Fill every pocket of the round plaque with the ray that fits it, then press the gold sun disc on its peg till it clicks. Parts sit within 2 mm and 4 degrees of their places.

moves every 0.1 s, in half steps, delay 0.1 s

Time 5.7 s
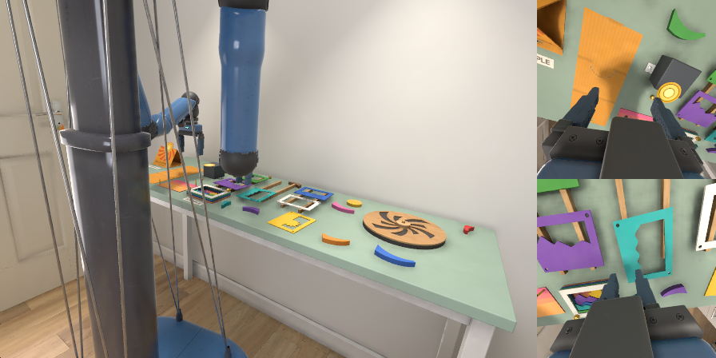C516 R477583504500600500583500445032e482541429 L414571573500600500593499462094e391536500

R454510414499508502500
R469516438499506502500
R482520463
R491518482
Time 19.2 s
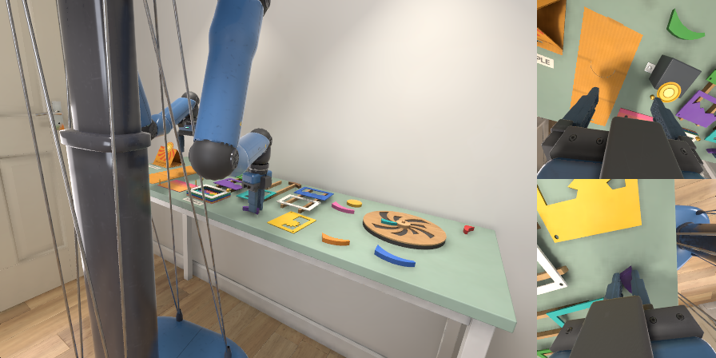C516 R493592473500600500437500422020e472533395 L414571572500600500593499462094e391536500

R525458500500490500500
R556458501498480499500
R586466500498468499500
R611480501500460500500
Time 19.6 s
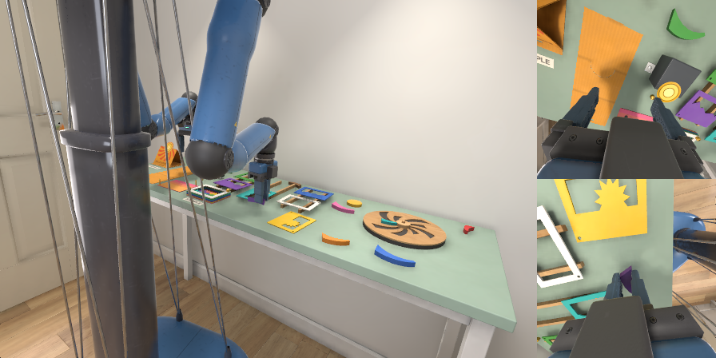C516 R500584472500600500444500417020e469535400 L414570572500600500593499462094e391536500

R626494500500454500500
R632500500499452497500
R635500498499452497500
R635500498499452497500
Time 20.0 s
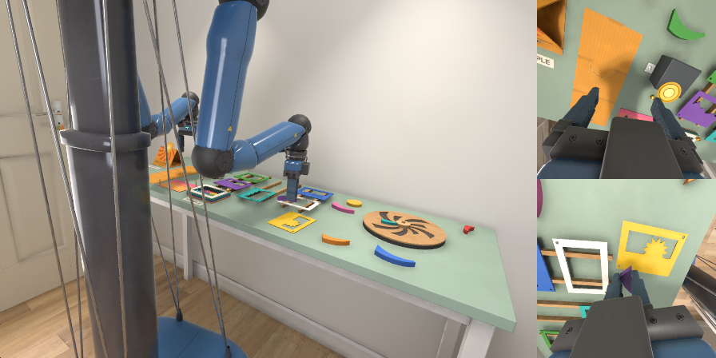C516 R529582472500600500478500402020e473540423 L414571573500600500593499462094e391536500

R633500498500452500500
R632500500500452500500
R632500500499450497500
R634500500499450497500
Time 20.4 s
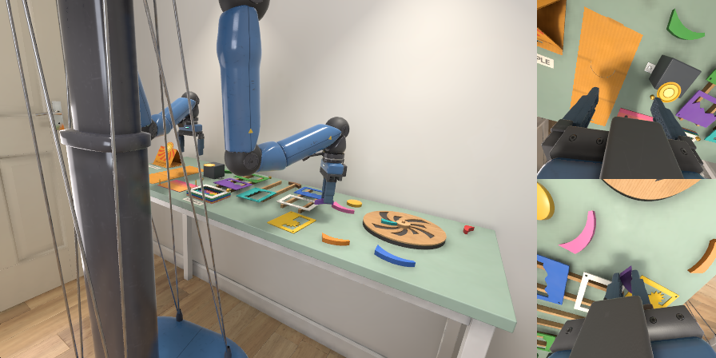C516 R555582471499600500510500400020e487541433 L414571572500600500593499462094e391536500

R632498500501452498500
R632498501501452498500
R630500501499452497500
R620500500499458497500
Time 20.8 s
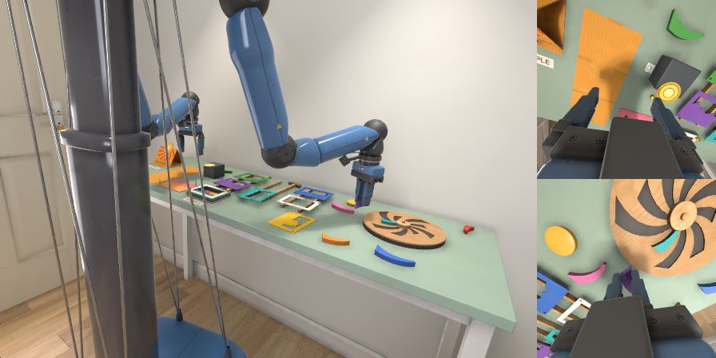C516 R584582471499600500546500411020e511535442 L414571572500600500593499462094e391536500

R602500501501464498500
R577504501501472498500
R554512502501478498500
R531516501501486498500
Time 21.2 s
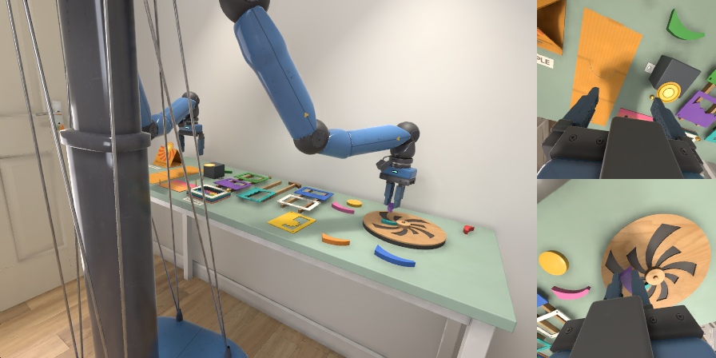C516 R606582470500600500568500427020e530525446 L414571572500600500593499462094e391536500

R516516501
R506512502500498500500
hold
hold
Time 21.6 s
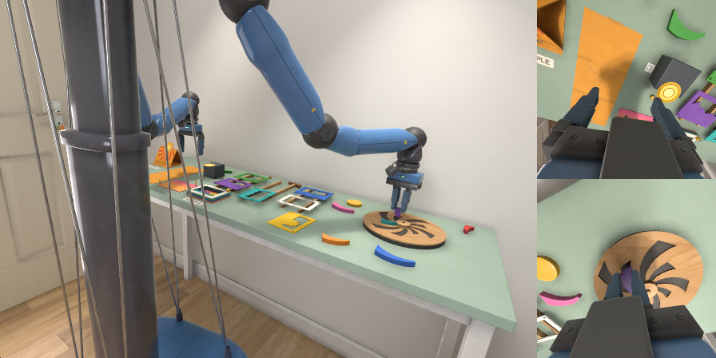C516 R611586470500600500573500431020e535522447 L414571572500600500593499462094e391536500

hold
R500510500
R500520500
R500518500
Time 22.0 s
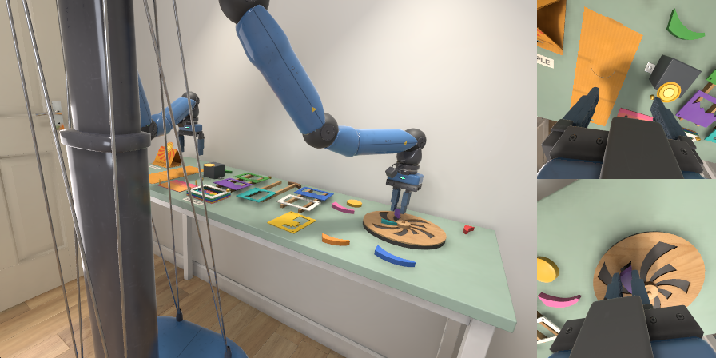C516 R611588471500600500573500432020e535522447 L414571572500600500593499462094e391536500

R502514501
R500510500
hold
R498504499
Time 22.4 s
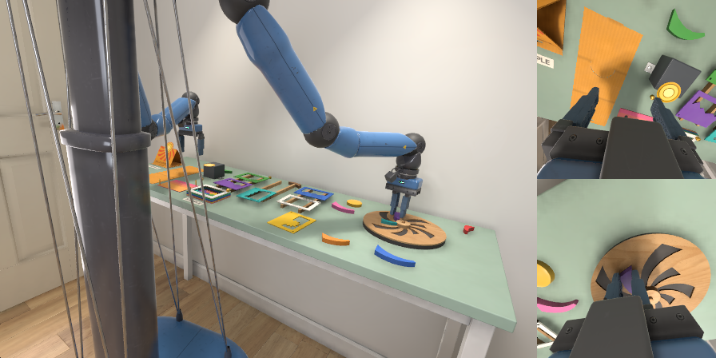C516 R611590471500600500573500432020e535522447 L414571572500600500593500462094e391536500

R500504500
R500504500
R500504500
hold
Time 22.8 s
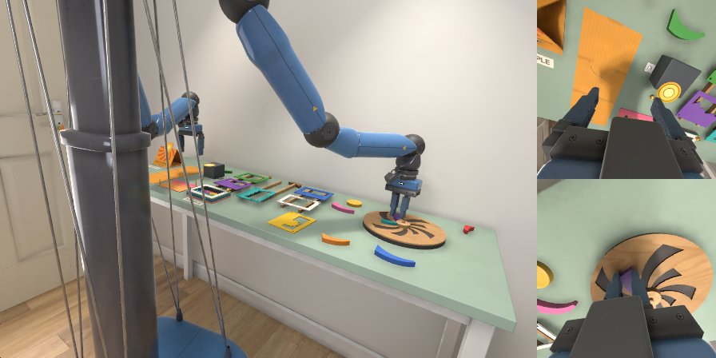C516 R611591471500600500573500432020e535522447 L414571572500600500593499462094e391536500

hold
R500500500500500500515
hold
hold
hold
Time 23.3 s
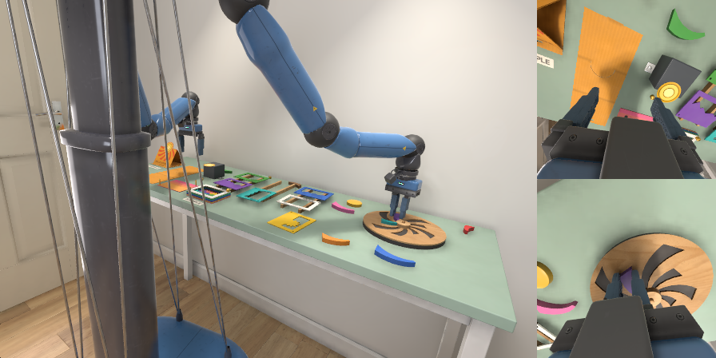C516 R611592471500600500573500432027e535521447 L414571572500600500593499462094e391536500

hold
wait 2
R500488500
R500476500
R498470499
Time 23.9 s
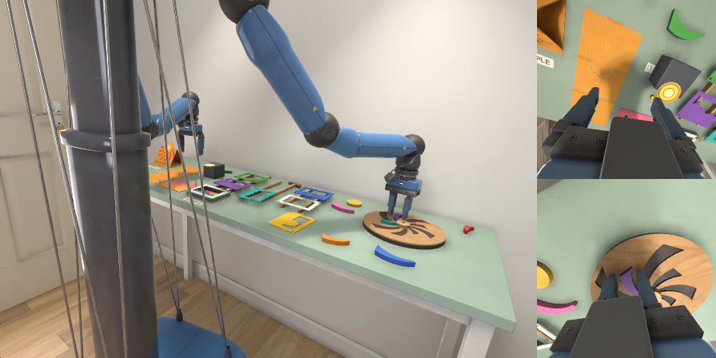C516 R611591471500600500573500432035e535522447 L414571572500600500593499462094e391536500

R498470499
R500480500
hold
hold
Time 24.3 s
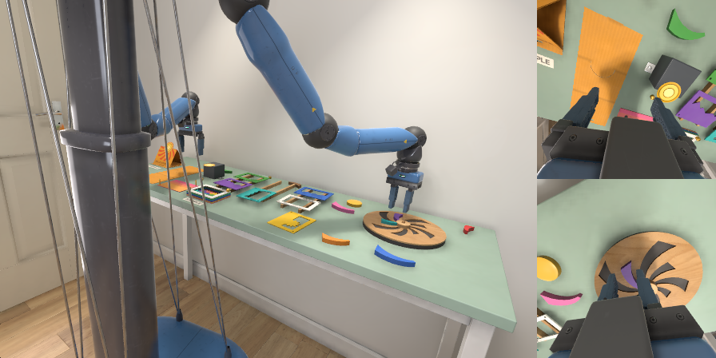C516 R611585471500600500573500432035e534522447 L414571572500600500593499462094e391536500

hold
R485494514500492500489
R466490534500480500500
R450492552500470500500
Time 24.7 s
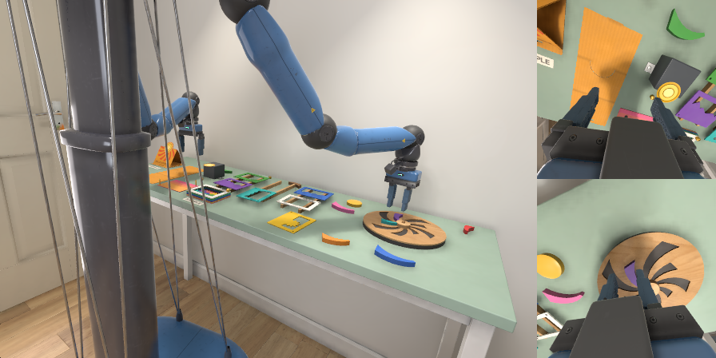C516 R609584473500600500576500435035e534523447 L414571572500600500593500462094e391536500

R438496564500464500500
R424500577500456500500
R416502589500450500500
R412500592500448500500
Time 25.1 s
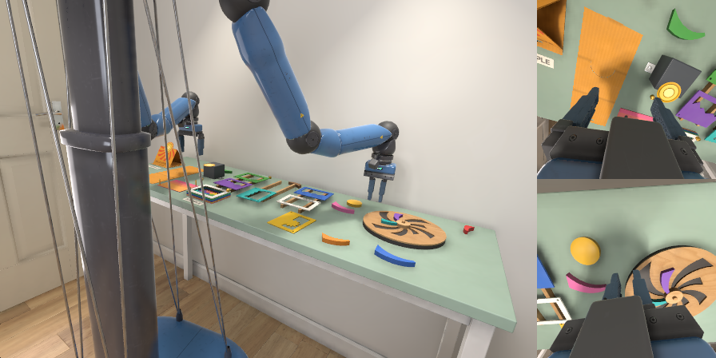C516 R594584489500600500592500461024e524528451 L414571572500600500593500462094e391536500

R412500592500448500500
R413500590499448502500
R413500590501448503500
R413500590501448503500
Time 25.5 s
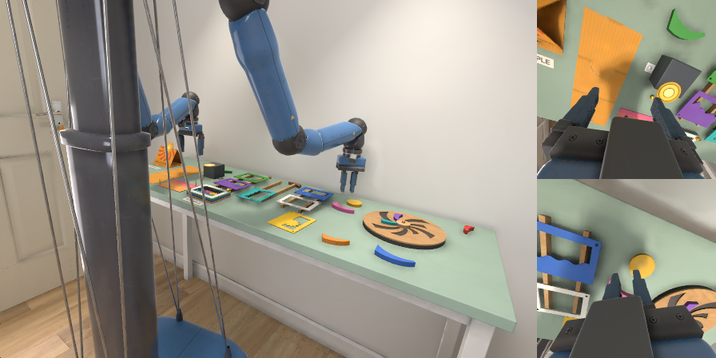C516 R575584509500600499600500500024e515530457 L414571572500600500593500462094e391536500

R413500590500448500500
R412500592500448500500
R412500592502448501500
R412498592502448501500
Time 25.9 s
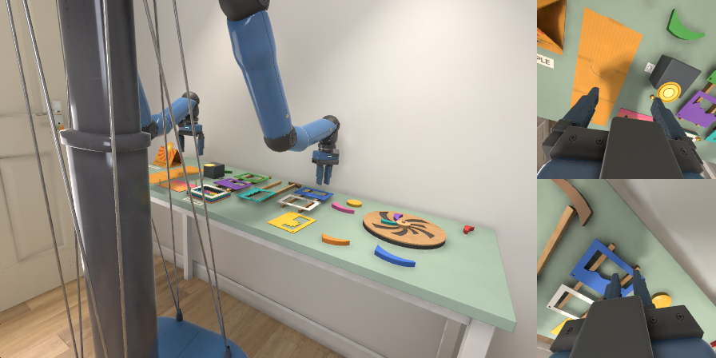C516 R556584530501600499592500540024e509530465 L414571572500600500593500462094e391536500

R414498588499448502500
R422498582499454502500
R432500569502460501500
R450508553502470501500
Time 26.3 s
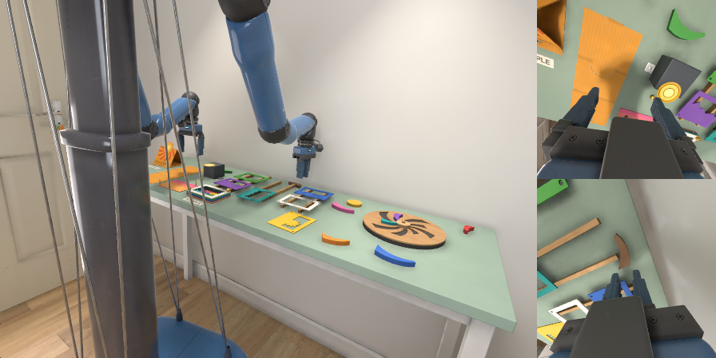C516 R538584549500600499571501570024e504525476 L414571572500600500593500462094e391536500

R465514537502480501500
R478516523502488501500
R489518509500494500500
R497510503
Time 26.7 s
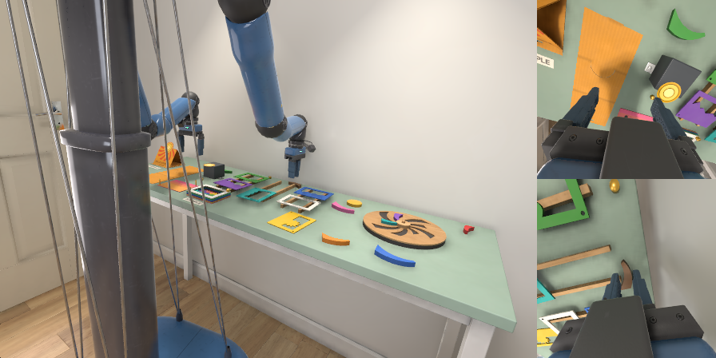C516 R531587556500600500560500580024e502522482 L414571572500600500593499462094e391536500

hold
R500500500502500501500
R501500498
hold
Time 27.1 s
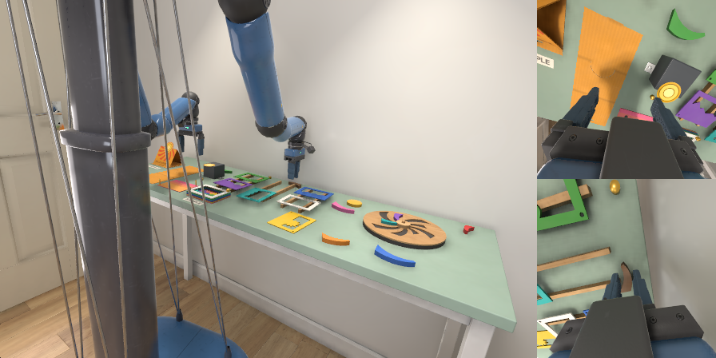C516 R530588556500600500560500580024e502522482 L414571572500600500593499462094e391536500

R500500500
R501510498500502500500
R501518498500504500500
R501524498
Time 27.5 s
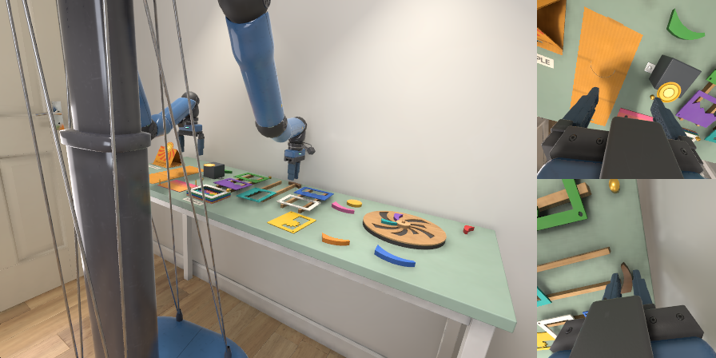C516 R530590556500600500561500580024e502522482 L414571572500600500593499462094e391536500

R501522498
R501516498
R500510500
R500506500
